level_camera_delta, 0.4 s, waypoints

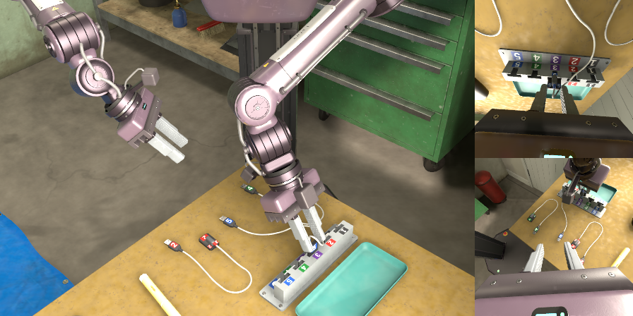R -150 663 834, 64 76 -4, -7 0 -100, 38. L 94 771 685, 36 87 -34, 70 -1 72, 25. Camera 845, -4 64 77, 100 6 0

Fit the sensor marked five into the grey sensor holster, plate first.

R500500500 L500510500500500500475
